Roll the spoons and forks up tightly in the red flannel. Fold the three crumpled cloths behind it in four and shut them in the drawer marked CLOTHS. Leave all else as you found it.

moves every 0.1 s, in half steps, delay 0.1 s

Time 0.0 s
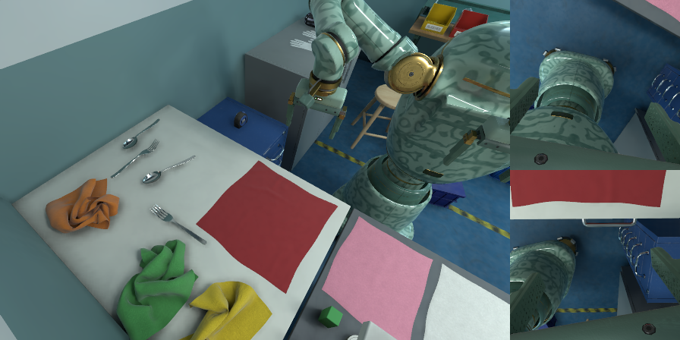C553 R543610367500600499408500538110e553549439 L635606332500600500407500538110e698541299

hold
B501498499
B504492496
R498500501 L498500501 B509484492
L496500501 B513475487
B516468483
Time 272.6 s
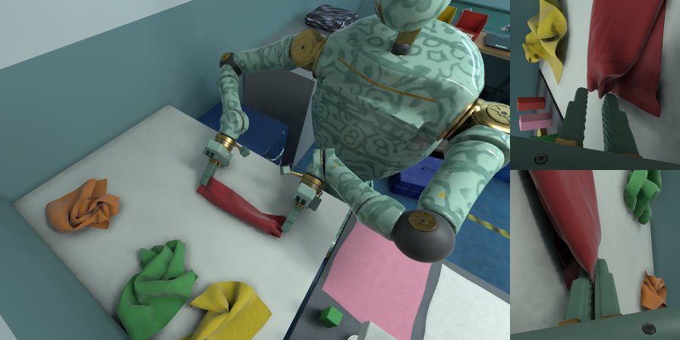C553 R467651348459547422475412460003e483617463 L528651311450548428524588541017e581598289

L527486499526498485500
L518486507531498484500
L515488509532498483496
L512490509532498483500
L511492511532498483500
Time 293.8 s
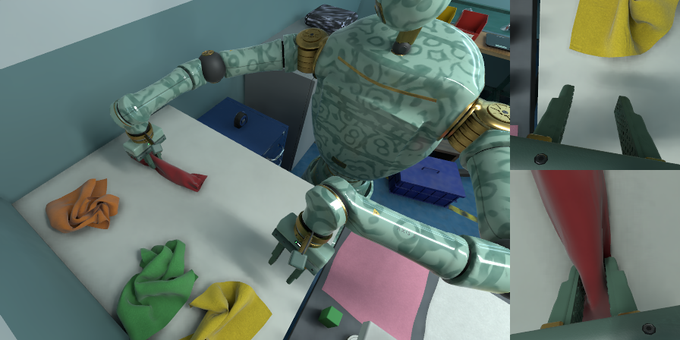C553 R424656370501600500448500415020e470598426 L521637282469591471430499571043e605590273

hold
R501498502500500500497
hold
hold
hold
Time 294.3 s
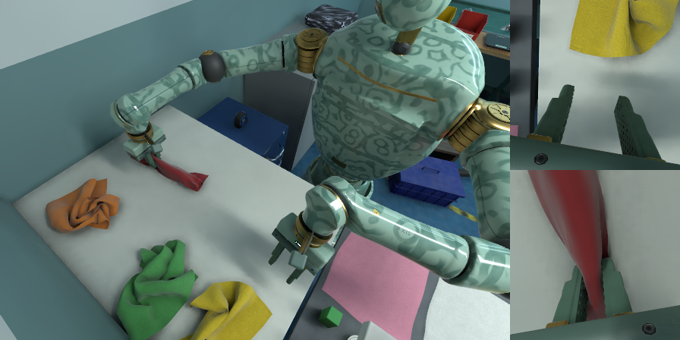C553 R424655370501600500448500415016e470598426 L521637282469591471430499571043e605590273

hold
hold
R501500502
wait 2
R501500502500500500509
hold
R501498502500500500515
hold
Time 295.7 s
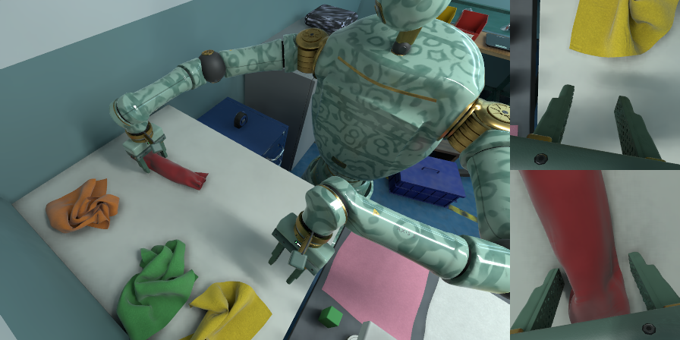C553 R424655370501600500448501415068e470598426 L521637282469591471430499571043e605590273

R504436499
R510428497500500500505
R531444488
R551468478
R564486471
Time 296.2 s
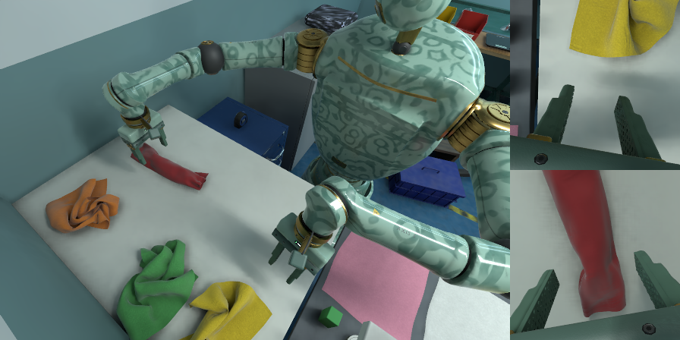C553 R428640368500600500448500415079e469592428 L521637282469591471430499571043e605590273

R571494468500500500504e498490507
R575498467
R574498468502500499503
R574500468
R571504468499500498503
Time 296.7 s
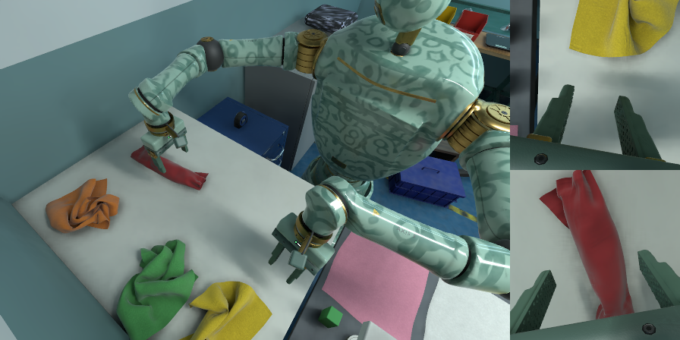C553 R447638360500600500448500415086e469590429 L521637282469591471430499571043e605590273

R563512474499500498500
R551520481
R536522485
R525518490
R515510496
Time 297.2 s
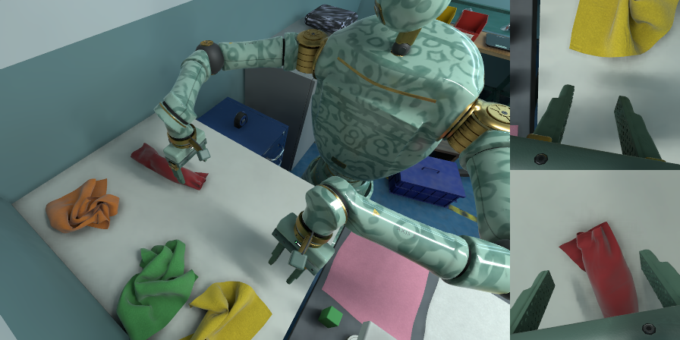C553 R460642354500600500448500415089e469591427 L521637282469591471430499571043e605590273

hold
hold
hold
R501516494500500500497
R501532489
R501542489
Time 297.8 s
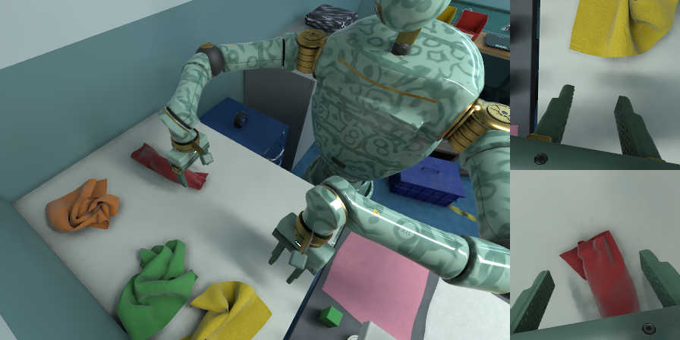C553 R461646353501600500448500415086e469593426 L521637282469590471430499571043e605590273

R501542492500500500497
R502542496
R502538499498500501497
R500524500
R500508500500500500497
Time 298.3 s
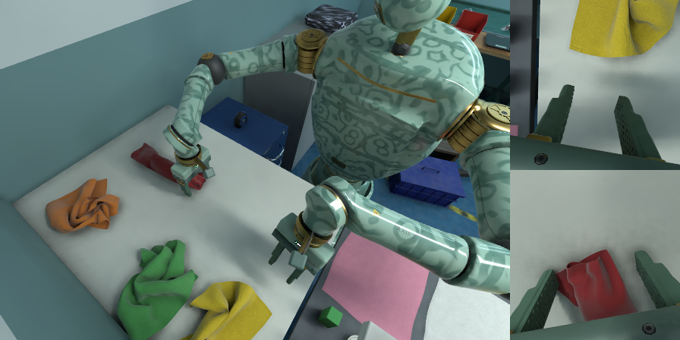C553 R462657351501600500448500415080e470599423 L521637282469591471430499571043e605590273

R501500502500500500500
hold
hold
R500500500500500500494
hold
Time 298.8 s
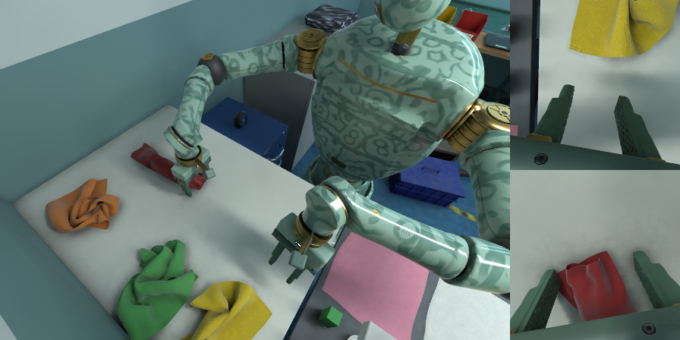C553 R462657351501600500448501415071e470600423 L521637282469591471430499571043e605590273

hold
hold
R500500500498500501490
hold
R502500499
hold
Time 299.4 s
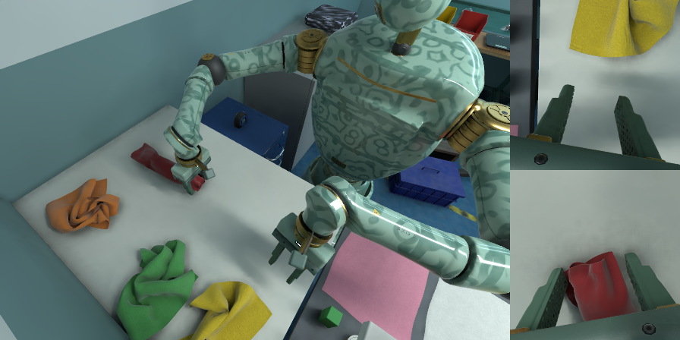C553 R461657351500600500448500415061e470600423 L521637282469591471430499571043e605590273

R499500498500500500490
hold
hold
hold
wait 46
R500500500500500500490
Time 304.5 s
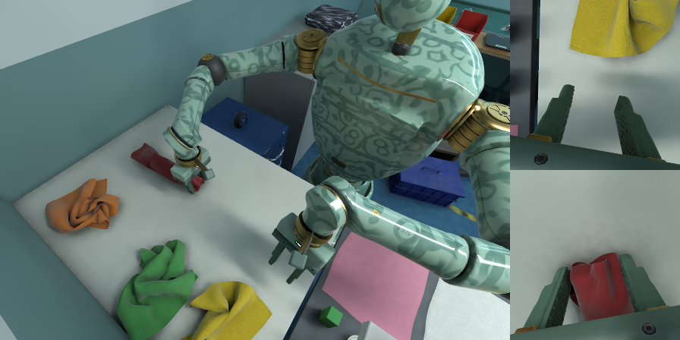C553 R461657351501600500448500415051e470600423 L521637282469591471430499571043e605590273

hold
hold
R502500499
hold
hold
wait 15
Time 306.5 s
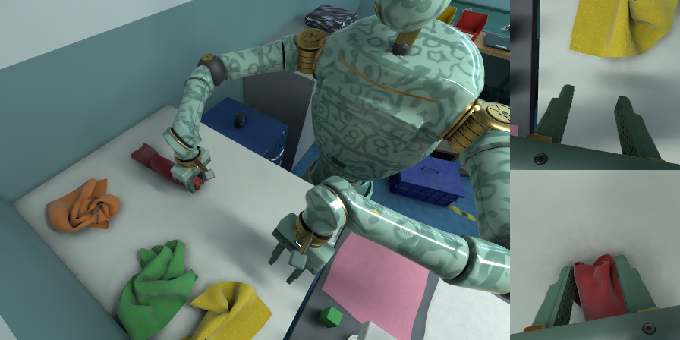C553 R461657350501600500448501415041e470600423 L521637282469591471430499571043e605590273

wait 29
R500500500498500501490
hold
R500500500500500500497
hold
R500500500500500500490
